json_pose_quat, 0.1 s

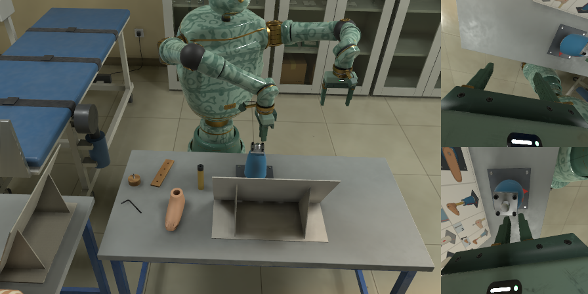R 479 -7 932, 2 2 -100, -97 23 -1, 17. L 541 261 1063, 1 0 -100, -43 -90 0, 85. Base. Camera 1544 -666 1868, -71 32 -62, 40 92 1
{"right": {"position": [0.479, -0.007, 0.932], "rotation": [0.011, -0.619, 0.785, 0.001], "gripper": 0.017}, "left": {"position": [0.541, 0.261, 1.063], "rotation": [0.001, -0.976, 0.219, -0.004], "gripper": 0.085}, "base": [0.000, 0.000, 0.000]}

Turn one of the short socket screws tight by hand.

{"right": {"position": [0.476, -0.012, 0.946], "rotation": [0.010, -0.752, 0.659, -0.001]}}
